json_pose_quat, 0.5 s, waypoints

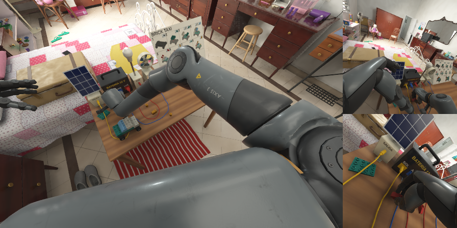R 577 180 40, 3 -12 -99, 96 27 0, 9, tips 17 36 122, 25 62 124, 6 62 124, -13 41 58. L 468 390 324, 24 -77 -59, -95 -31 1, 96, tips 17 13 122, 29 -106 123, 6 -107 125, -18 -107 121. Camera 116 -14 635, 49 -11 -86, -22 -97 0
{"right": {"position": [0.577, 0.180, 0.040], "rotation": [0.050, 0.604, 0.794, -0.039], "gripper": 0.009, "thumb": [0.017, 0.036, 0.122], "index": [0.025, 0.062, 0.124], "middle": [0.006, 0.062, 0.124], "ring": [-0.013, 0.041, 0.058]}, "left": {"position": [0.468, 0.390, 0.324], "rotation": [0.271, 0.722, -0.522, 0.365], "gripper": 0.096, "thumb": [0.017, 0.013, 0.122], "index": [0.029, -0.106, 0.123], "middle": [0.006, -0.107, 0.125], "ring": [-0.018, -0.107, 0.121]}}

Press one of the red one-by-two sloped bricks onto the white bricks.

{"right": {"position": [0.512, 0.144, 0.111], "rotation": [0.195, 0.572, 0.786, -0.128], "gripper": 0.000, "thumb": [0.021, 0.066, 0.107], "index": [0.024, 0.044, 0.117], "middle": [0.006, 0.046, 0.116], "ring": [-0.013, 0.042, 0.057]}, "left": {"position": [0.467, 0.390, 0.324], "index": [0.029, -0.106, 0.124]}}
